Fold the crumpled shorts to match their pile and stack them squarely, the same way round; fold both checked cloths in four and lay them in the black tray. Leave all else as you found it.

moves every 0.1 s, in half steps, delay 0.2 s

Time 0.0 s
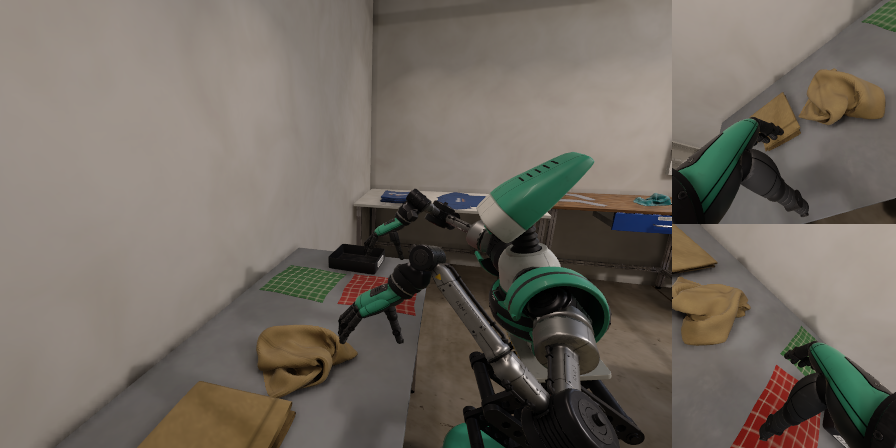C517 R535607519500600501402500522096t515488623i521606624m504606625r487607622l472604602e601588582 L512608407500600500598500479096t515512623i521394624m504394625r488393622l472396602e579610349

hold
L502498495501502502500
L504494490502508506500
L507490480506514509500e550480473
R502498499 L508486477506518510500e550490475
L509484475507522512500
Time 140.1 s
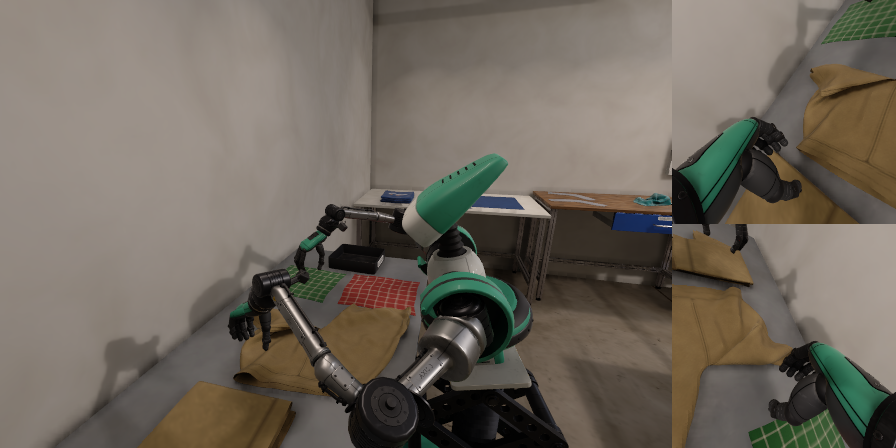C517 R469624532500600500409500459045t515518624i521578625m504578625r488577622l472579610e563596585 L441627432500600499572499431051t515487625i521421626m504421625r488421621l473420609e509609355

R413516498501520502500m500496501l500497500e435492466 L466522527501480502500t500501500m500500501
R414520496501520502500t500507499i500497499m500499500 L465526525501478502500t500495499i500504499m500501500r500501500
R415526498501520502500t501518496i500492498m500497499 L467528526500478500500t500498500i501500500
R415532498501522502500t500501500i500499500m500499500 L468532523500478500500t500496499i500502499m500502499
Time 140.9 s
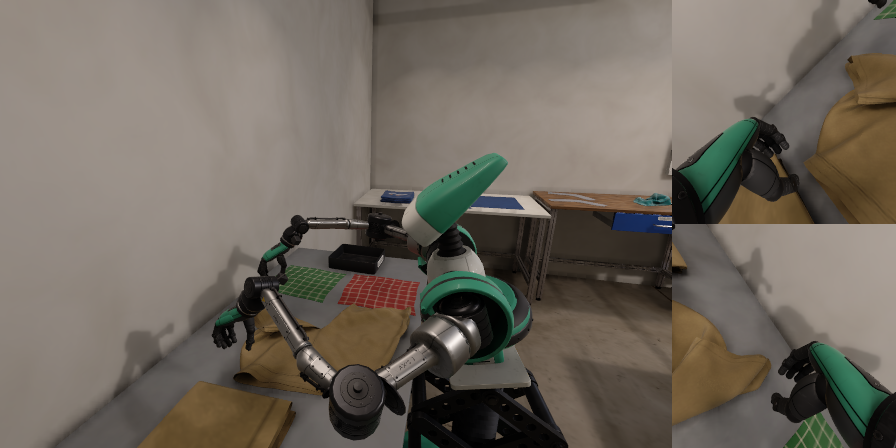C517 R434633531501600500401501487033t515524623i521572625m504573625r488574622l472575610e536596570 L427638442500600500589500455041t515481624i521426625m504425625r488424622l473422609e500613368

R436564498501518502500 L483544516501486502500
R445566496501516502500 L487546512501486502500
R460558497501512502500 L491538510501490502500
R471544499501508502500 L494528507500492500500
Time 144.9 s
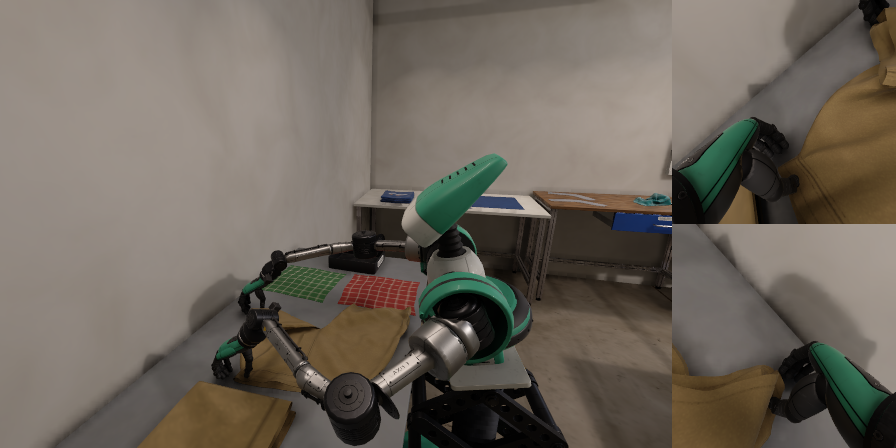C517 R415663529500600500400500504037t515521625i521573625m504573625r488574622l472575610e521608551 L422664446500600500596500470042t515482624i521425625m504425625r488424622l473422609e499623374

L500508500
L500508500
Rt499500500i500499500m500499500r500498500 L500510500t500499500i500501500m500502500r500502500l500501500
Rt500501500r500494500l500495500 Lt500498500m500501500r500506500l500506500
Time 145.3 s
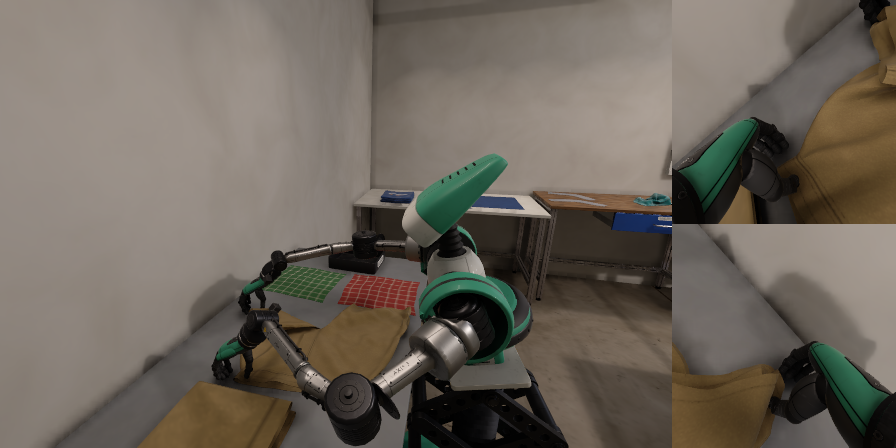C517 R415664529500600500400500504037t515521624i521573625m504573625r488574622l472575610e521608550 L422665446500600500596500471042t515481624i521425625m504425625r488424622l473422609e499623374

Rt500509499i500495499m500498499 L500508500t501492500i500504500m500502500
Rt499502501i500497500m500498500r500499500l500498500 Lt500498501i500502500r500501500l500501500
Rt500505500i500497500m500498500r500498500l500497500 Lt501494500i500503500m500502500r500503500l500503500
R498506501t500498501i500501501m500500501r500502500l500502500 Lt501500500i500499500m500501500r500497500l500497500
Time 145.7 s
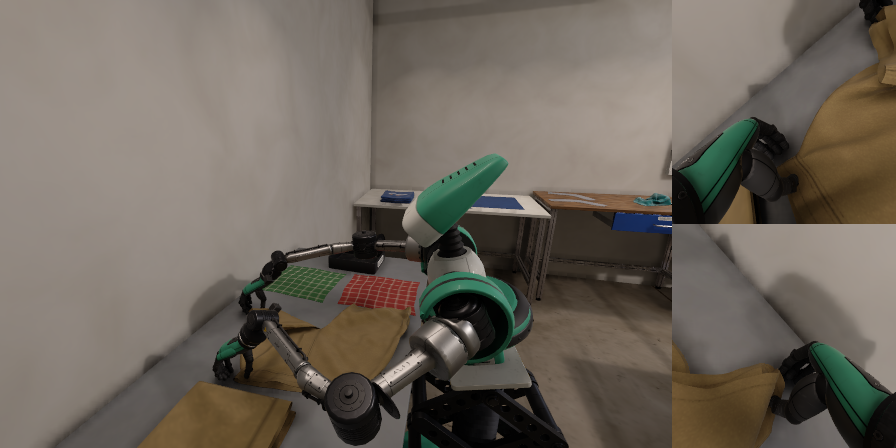C517 R415664529500600500400500504031t515525624i521570625m504572625r488568622l472571610e521608550 L422665447501600500596499470037t515479624i521427625m504427625r488429622l472428609e499623374

Rt500502500i500499500m500499500r500498500l500498500 Lt501499500i500501500m500502500r500501500l500501500
Rt500508498i500496499m500498499r500497500l500497500 Lt501498500m500501500r500503500l500503500
Rt500499500i500499500m500499500r500499500l500499500 Lt501493499i500504499m500502499
Rt500504500i500497500m500499500r500497500l500497499 Lt501500500i500499500m500501500r499500500l500500499
R498506501t500497501i500501500r500499500l500499499 Lt501494499i500502500m500502500r500502500l500502500
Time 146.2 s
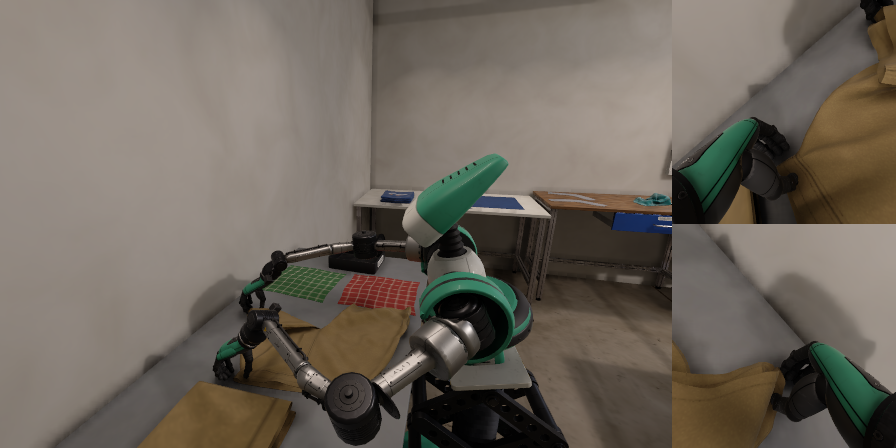C517 R415664529500600500400500504025t515528623i521567625m504569625r488567622l472569610e521608550 L422665447501600500596499470035t515479624i521428625m504429625r488431622l472429609e499623374

Rr500498500l500498500 Lt500501501i500499501m500500501r500499500l500499500
Rt501506498i500496499m500497499r500497500l500498500 Lt500499500r500502500l500502500
Rt500500501i500498501m500497501r500501500l500501500 Lt501488498i500505499m500503499r500502500l500502500
Rt500504500i500499500m500499500r500499500l500499500 Lt500497501i500503500m500502500r500499500l501500500
Rt501511498i500496499m500498500r500499500l500499500 Lt501492499i500504499m500503499r500503500l500503500
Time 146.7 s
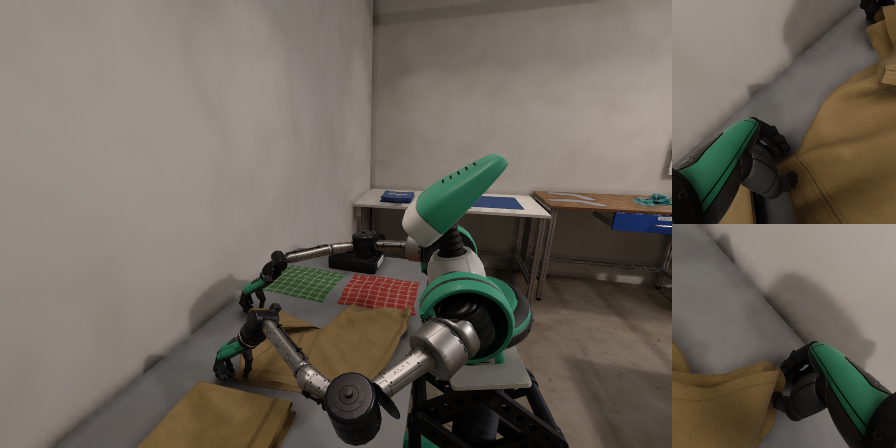C517 R415664529500600500400500504022t515530623i521566625m504568625r488564622l472566609e521609550 L422665447501600500596499470032t515477624i521429626m504430626r487432622l472430609e499623374

R498508501t501518494i500491497m500495498r500496500l500496500 Lt500503501i500499500m500500501r500501500l500501500
Rt502517494 Lt501500500i501500500m500501500r500504500l500503500
Rt501510497m500496499 Lt501493499i500503500m500502500r500503500l500503500
Rt500502500i500498500r500498500l500498500 Lt500500501i500502501r500499500l500499500
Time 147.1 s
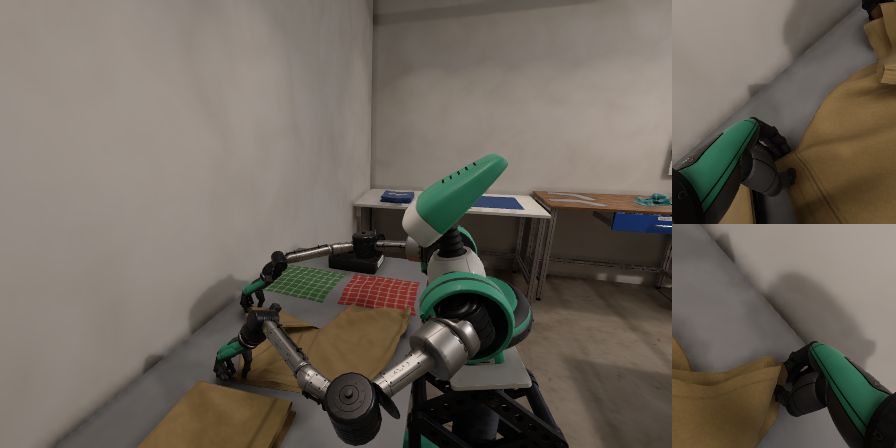C517 R415664529500600501400500504005t516542620i521559623m504564624r488562622l472565609e521609550 L422665447500600500596499470024t515472624i521433625m504432625r487434622l472433609e499623374

R500504500t500500501 Lt501496500i500501500r500502500l500502500
R498506501t500498501i500499500r500498500l500498500 L499506498t501491498i500504499m500504499r500503500l500503500
Rt499496502i500500501m500500501r500498500 L499508498t501490497i500505498m500504499
Rt499493503i500501501l501498500 Lt501493498i500503499
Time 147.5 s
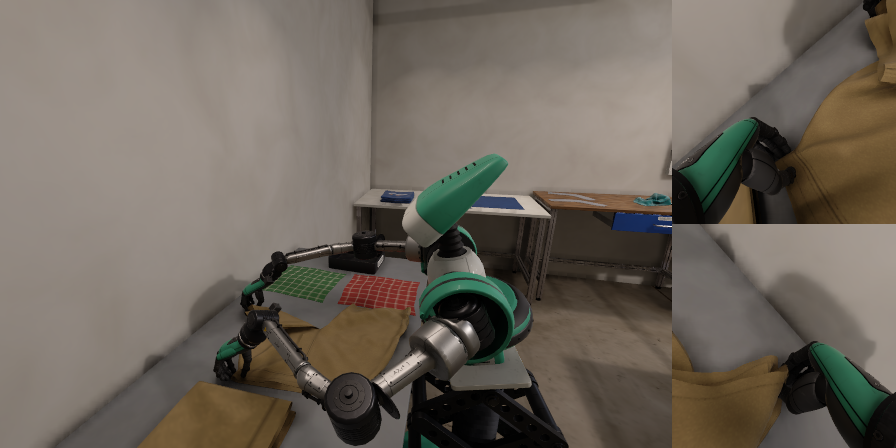C517 R415664529500600501400500504001t516545620i521559624m504562624r488560622l472562609e521609551 L422665447500600500596500470020t515469624i521434625m504434625r487436622l472434609e499623374

R500508500t499492503i500502501 Lt500499500m500502500r500502500l500502500
Rr500499500l500498500 Lt500501501i500499501m500501500l500501500
Rt499493503r500499500 L500508500t500502501
R500508500499500498500t499493503 Lt500503501
Lt500502501r500501500l500501500
Rt500495501i500499500r500499500 Lt500497499i500503499m500503499
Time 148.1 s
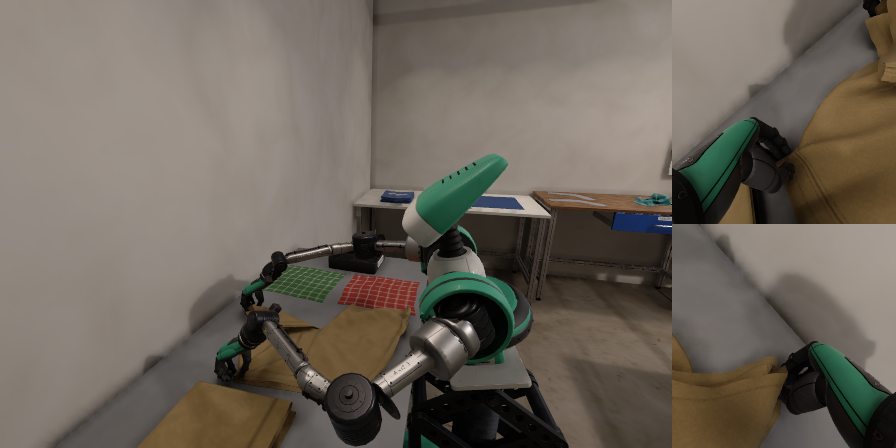C517 R415664529500600500400500504004t516542621i521560624m504562625r488558622l472559609e521609550 L422665447500600500596500470013t515464623i521436625m504437625r487440622l472438609e499624374

Rt500497501m500499500 Lt501493498i500505498m500504499
Rt500502499i500496499m500498499 Lt502485494i500509497m500506498
Rt501508498i499493498m500496499 Lt503478491i499512496m500508498
Rt501509497i499493498m500496499 Li499511497m500507498
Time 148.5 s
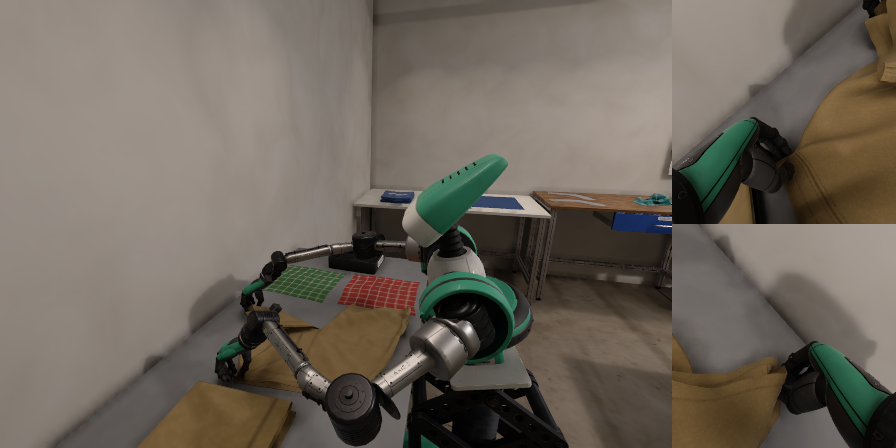C517 R415664529500600500400500504004t516542622i521560625m504561625r488557622l472559609e521609550 L422665447500600500596500470011t515464623i521438624m504437625r487441622l472439609e499624374

L498506501t502486494r500501500l500501500
Rr500499500l500499500 Lt502487495r500502500l500502500
Rt501505499i500495499l500498500 L497508499t501489496i500508498
Rt501503499m500499500 Lt501492497i500507498m500504499r500502500l500502500
Rt501504499r500499500 Lt501491497m501505499
R498508501t501510496i500492497m500497499r500499500 L499510498t502487495i500510497m501506498l500502500
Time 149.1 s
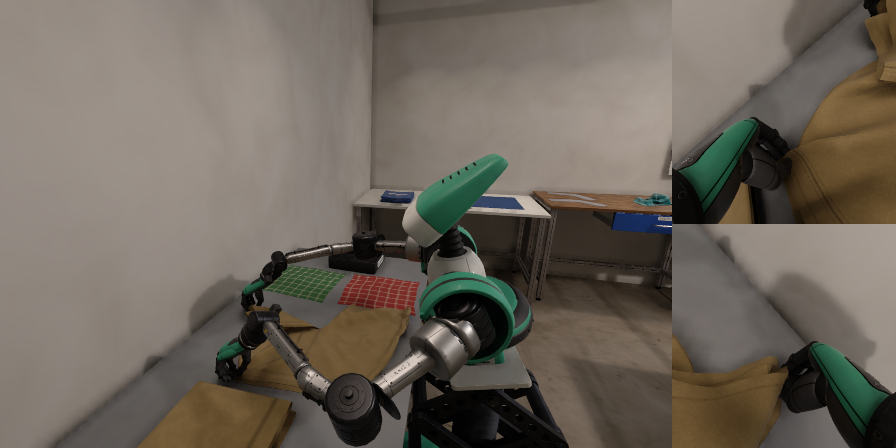C517 R415664529500600500400500504000t516544622i521558625m504558624r488556622l472558609e521609550 L422665447500600500596500470001t516457621i521441624m504441624r487443622l472441609e499624374

Rt501512495i500491497m500496499 Lt502484493i500511496m501507497r500501500
Rt503521489i499486494m500494497r500499500 Lt503478489i499515494m500509496r500501500
Rt503523488i499484493m501494497l500499500 L500510500
Lt503478488r500501500
Rt504522489 L499508498t503477488i499516494
R500508500i498485494m500494498 Ll500501500
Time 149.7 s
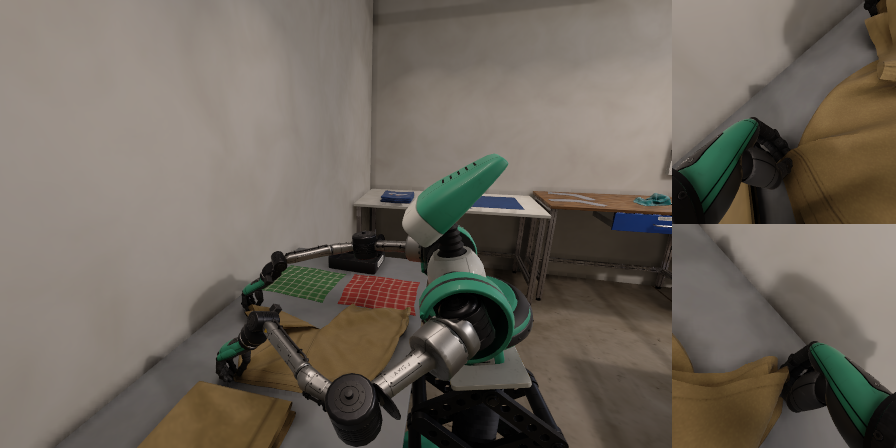C517 R415664529500600500400500504000t515546621i522557624m504556623r488554622l472557609e521609550 L422665447500600500596500470000t516456621i521441624m504441625r487445622l472443609e499624374

Rr500499500 Lm501509496
Rl501499500 Lm501510496r500501500
Rt504521489i498484494
Rr500499500
Rt504522488 Li500517494
Ri497484493m500493497l500499500
R500508504 Lt503476488l500501500
R500504517500502500500 L499506498r500501500
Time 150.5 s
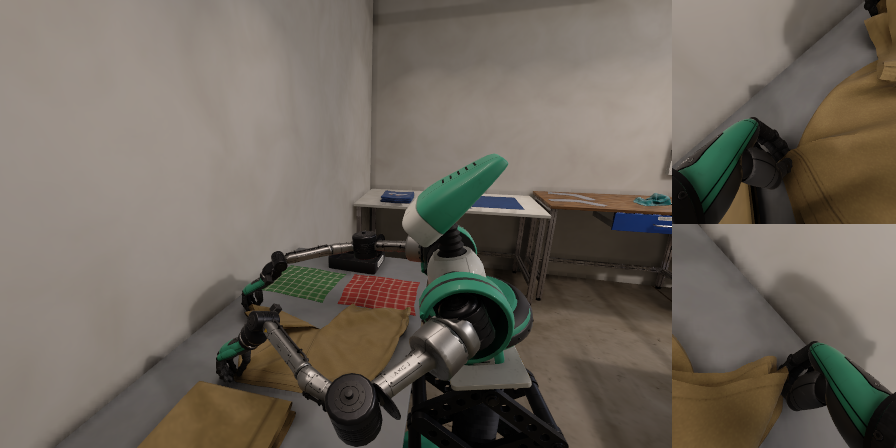C517 R415664529500600500400500505000t515547621i523556625m504556624r488553622l473555609e521609550 L422665447500600500596500470000t516456621i520441625m504442625r487446622l472444609e499624374

R501500534501506502500 L499504498m500510496
R501492551501508502500 L499498498i499518493
R502484559501510504500 L501494497
R506476564501510504500 L501488497l500501500
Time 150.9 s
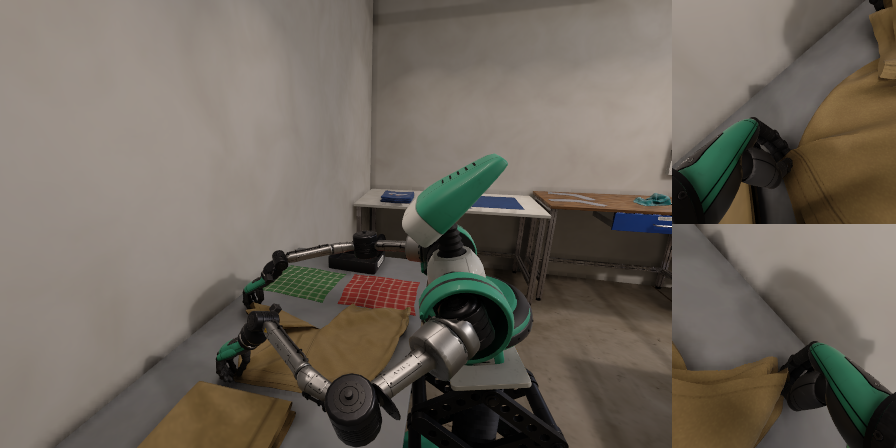C517 R415664533499600500400499507000t514547621i520557625m503556623r488553622l473554609e522609552 L422665447500600500596500470000t516456622i520441625m504442625r487447622l472445609e499624374

R509470561500510504500i500483493 L504484499t504475487m501510496r500501500
R511464558500512504500 L504480499
R509460550500514506500r500499500 L506478498
R509452533502514506500t504522488e518474523 L507472497m501510495
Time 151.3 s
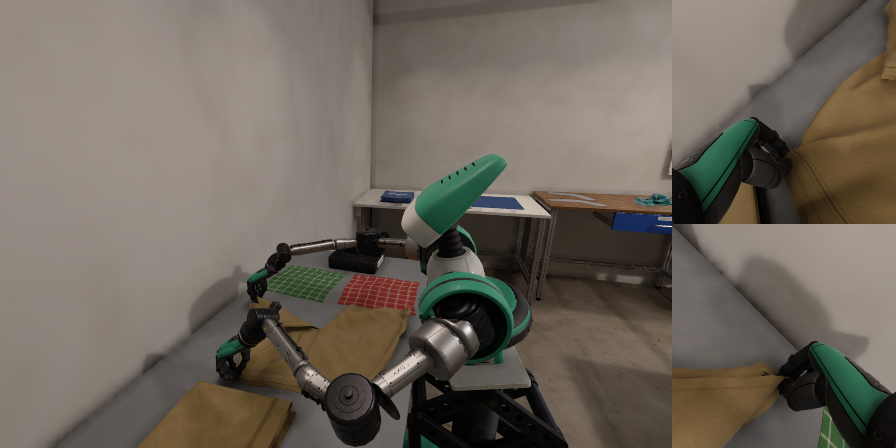C517 R416660544497600501401497513000t514547621i521557625m503556623r488553622l473554609e525608557 L422663446500600500596500470000t515456622i519441625m503443625r487447622l472446609e499623374

R510442520502514506500e515468520 L512468497501500502500
R514434507502512506500 L512466497
R518436501502510506500m501493497 L514468497501500502500
R521434498502508506500 L516468496501500502500
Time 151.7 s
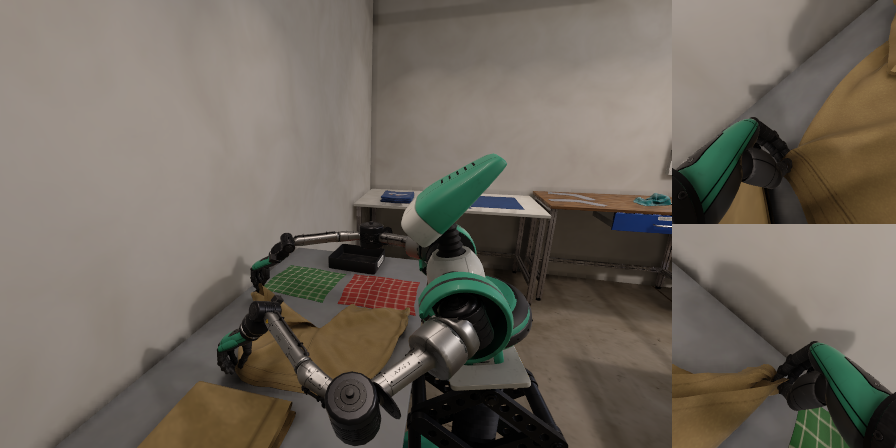C517 R418649552492600502403492523000t515548621i524555624m503556624r488552622l473554609e529603562 L424657446499600500596501471000t515456622i519441625m503443625r487448622l472446609e500621372

R525438497501508504500 L517470495
R527438498501508502500 L517470495501500502500
R528438495501506502500 L518472497
R530438494501506504500 L520472496501500502500
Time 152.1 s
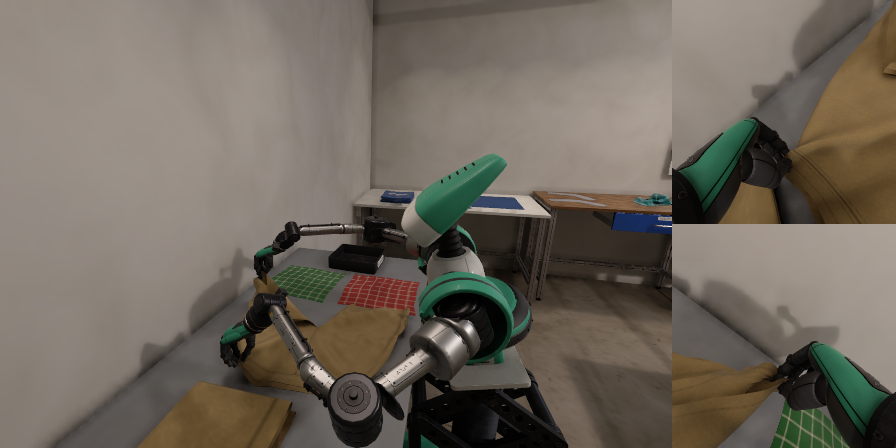C517 R423636552489599504405488529000t515548621i524555624m503556624r488552622l473554609e533598567 L427651445498600501596502470000t515456622i519441625m503443625r487448622l472446609e500620370

R532440494501506504500e524470516 L521472494
R536444494501508504500e521472515 L521470494501500502500
R538444493501508504500 L524470495
R541448490501508502500 L526472494
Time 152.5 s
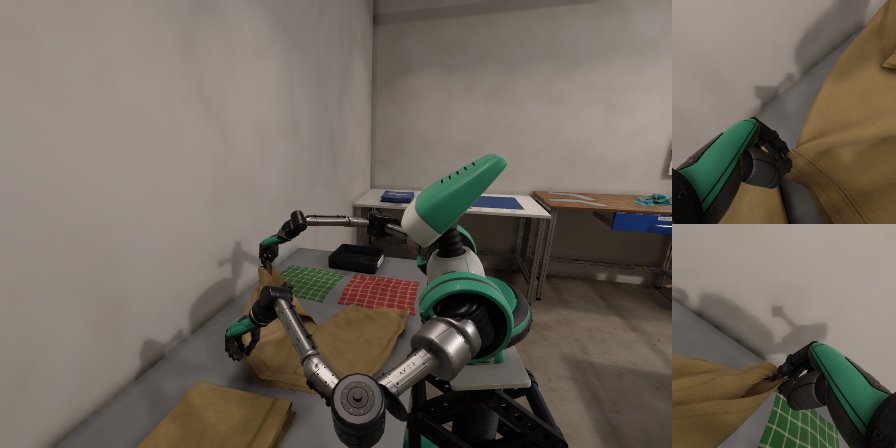C517 R428624551486599505407485533000t515548621i524554624m503556624r488552622l473554609e537594570 L431645444497600501595503470000t515456622i519441625m503443625r487448622l472446609e501618368

R544450491501506502500 L527472493
R548454489499506498500 L529474492
R552458490 L529476492
R553458487499504496500 L530476494499500498500
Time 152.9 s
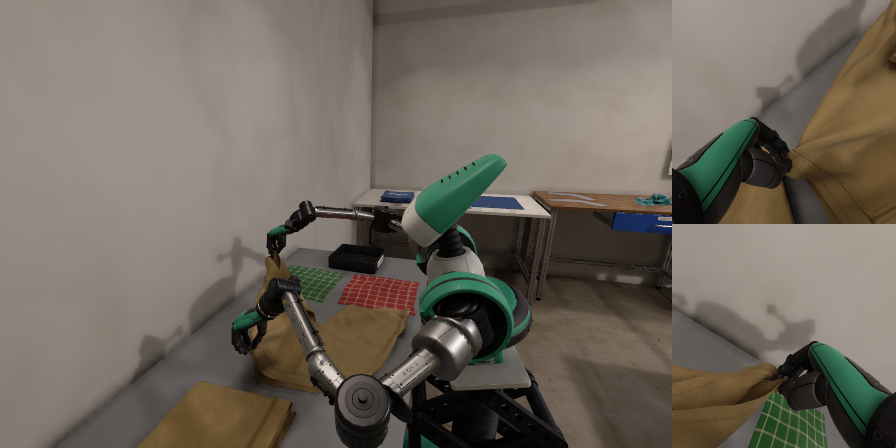C517 R437614549485599507409483538000t515548621i524555624m503556624r488552622l473554609e541590573 L436640443496600501595504470000t515456622i519441625m503443625r487448622l472446609e503616365

R556464488498504494500 L532478494
R556466488e529482514 L532480494499500498500
R558468488499502496500 L531482492499500496500
R559472487499504496500 L531482492e507486486
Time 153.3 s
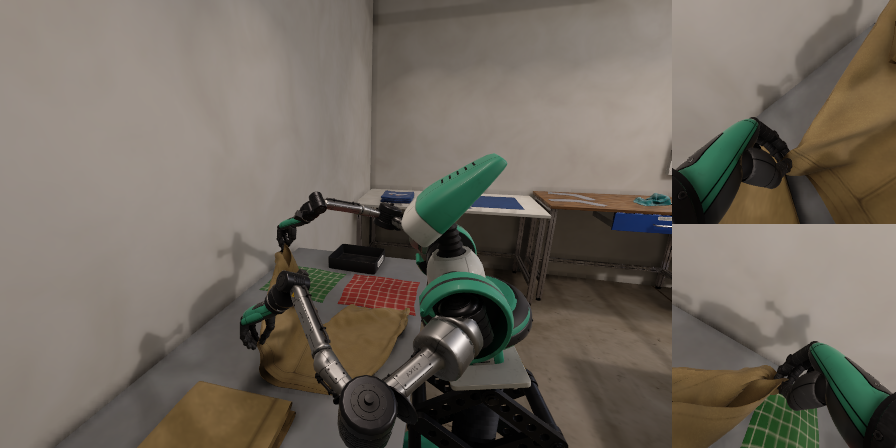C517 R448606547487599506410486541000t515548621i524555625m503556624r488552622l473554609e546587576 L442635442497600501595503470000t515456622i519441625m503443625r487448622l472446609e504615362

R561474486 L531482492
R561476486499502496500 L532484494499500498500
R563478485498502494500 L532486494
R563480485498504494500 L532488494499500498500
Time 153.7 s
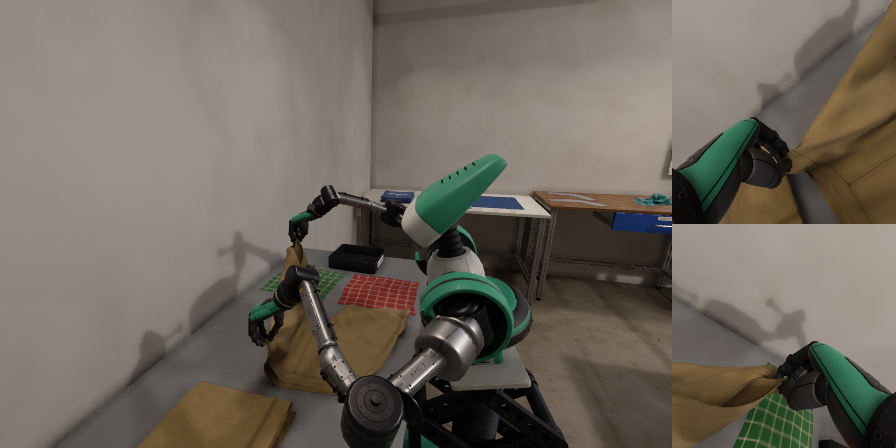C517 R460601544488599506410487542000t515548621i524555625m503556624r488552622l473554609e552585579 L448632440498600501595502470000t515456622i519441625m503443625r487448622l472446609e506612360

R563484485 L531488492499500498500
R563486485499502496500 L531490492499500496500
R559490487499502496500 L529490492
R550492491e524492506 L526492496
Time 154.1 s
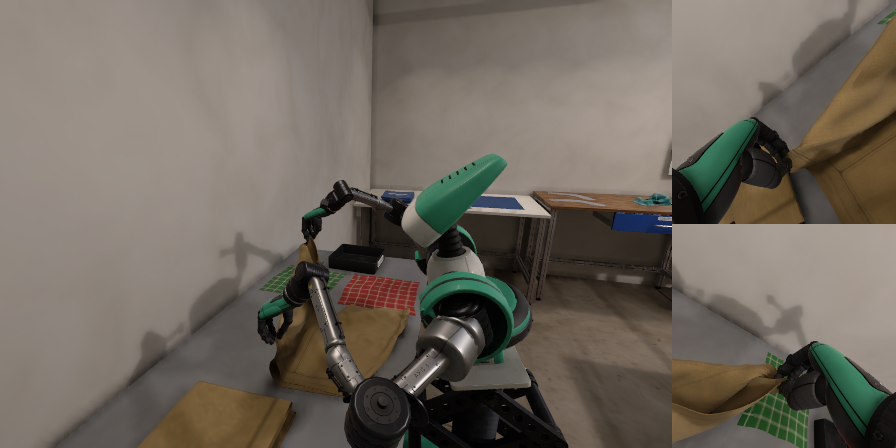C517 R473598541491599505411490544000t515548621i524555625m503556624r488552622l473554609e557584581 L455629439499600500596501471000t515456622i519441625m503443625r487448622l472446609e508611357

R534496493499502498500 L518494497
hold
R504500499499500498500 L502500499
hold
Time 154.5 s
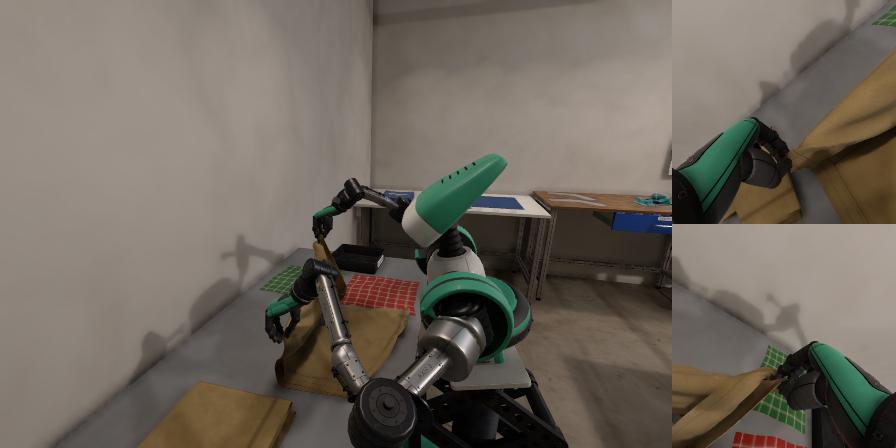C517 R482597539492600504412491546000t515548621i524555625m503556624r488552622l473554609e562584583 L459628438500600500596500470000t515456622i519441625m503443625r487448622l472446609e509610356

hold
hold
hold
hold
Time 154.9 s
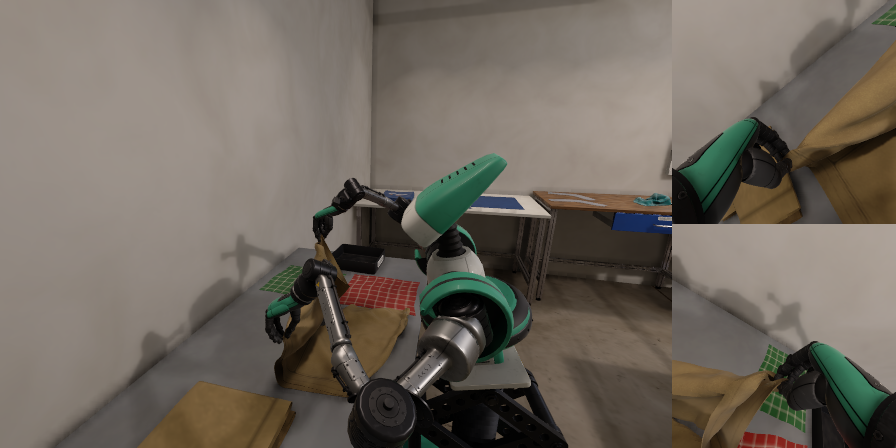C517 R482597539493600504411492546000t515548621i524555625m503556624r488552622l473554609e562584583 L459628438500600500595500470000t515456622i519441625m503443625r487448622l472446609e509610356

hold
hold
hold
hold
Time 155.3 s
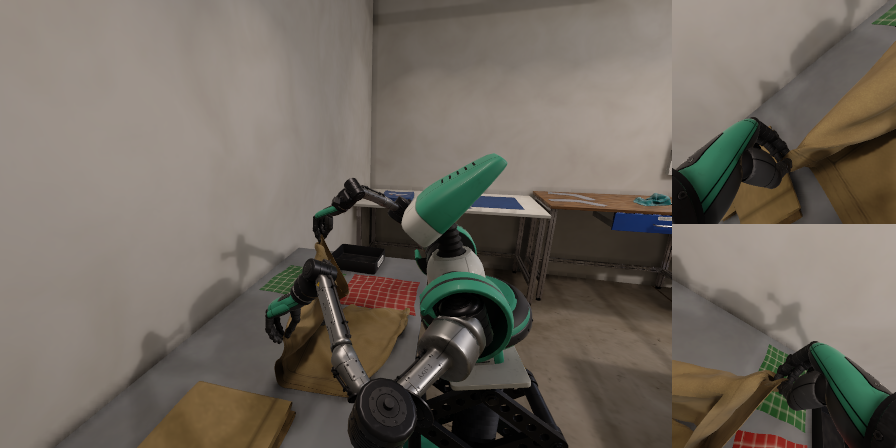C517 R482597539493600504411492546000t515548621i524555625m503556624r488552622l473554609e562584583 L459628438500600500595500470000t515456622i519441625m503443625r487448622l472446609e509610356

hold
hold
hold
hold
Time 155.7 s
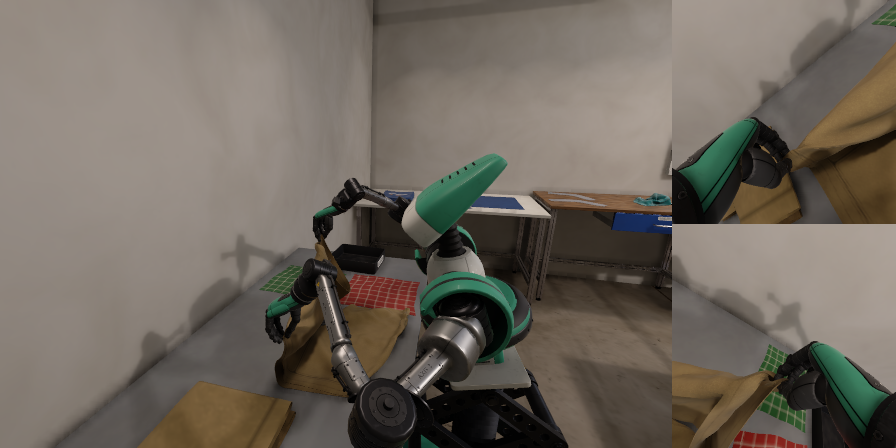C517 R482597539493600504411492546000t515548621i524555625m503556624r488552622l473554609e562584583 L459628438500600500595500470000t515456622i519441625m503443625r487448622l472446609e509610356

hold
hold
hold
hold
